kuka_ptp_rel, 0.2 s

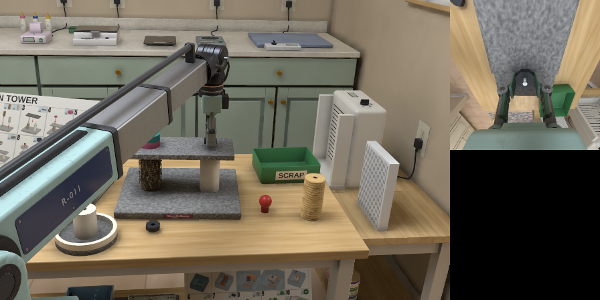R joints 27 97 188 188 0 -97 63, 790 -378 902, 0 0 -100, 100 0 0, 34. Torso joints 543. Base. Camera -460 -279 1405, 91 -10 -39, -10 -99 3

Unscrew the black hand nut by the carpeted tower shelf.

PTP_REL {A1 0.01, A2 0.01, A3 -0.1, A4 -0.1, A5 0.04, A6 0.05, A7 -22.95}
GRIP(24.4)
